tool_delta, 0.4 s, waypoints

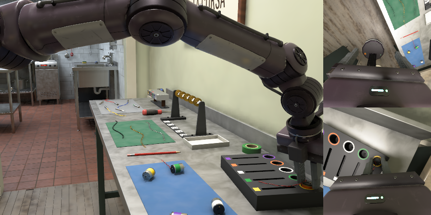R 331 302 665, 24 95 20, 63 0 -77, 23. L -312 -43 1061, 0 100 0, 94 0 -34, 110. Camera 353, 0 20 98, 100 0 0

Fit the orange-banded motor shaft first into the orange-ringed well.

R510499470500500500477 L500500500500500500500
